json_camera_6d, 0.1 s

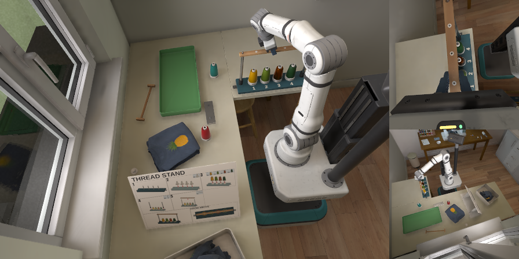R 380 -384 1203, 48 28 83, 9 93 -36, 23. Base. Camera 1907, -11 -51 -85
{"arm": {"position": [0.380, -0.384, 1.203], "rotation": [0.871, -0.247, -0.424, 0.085, 0.928, -0.364], "gripper": 0.023}, "base": [0.000, 0.000, 0.000]}

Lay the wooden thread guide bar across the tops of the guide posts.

{"arm": {"position": [0.373, -0.389, 1.191], "rotation": [0.871, -0.246, -0.424, 0.086, 0.928, -0.362], "gripper": 0.059}, "base": [0.000, 0.000, 0.000]}
